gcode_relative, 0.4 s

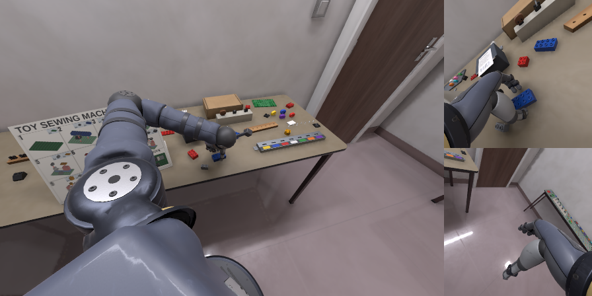R 393 -447 305, 0 0 -100, 100 0 0, 96, tips 15 -12 123, 21 106 124, 4 106 125, -13 107 122, -28 104 102. L 418 408 28, 0 0 -100, -34 -94 0, 47, tips 15 -16 124, 24 -78 125, 6 -78 126, -10 -40 66, -21 -39 60. Base. Head 46 46. Camera 106 59 551, 48 50 -72, 72 -69 0

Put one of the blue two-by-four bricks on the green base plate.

T2 G91 G1 X0.0 Y0.0 Z-5.0 A0.0 B0.0 C0.0 S47.1
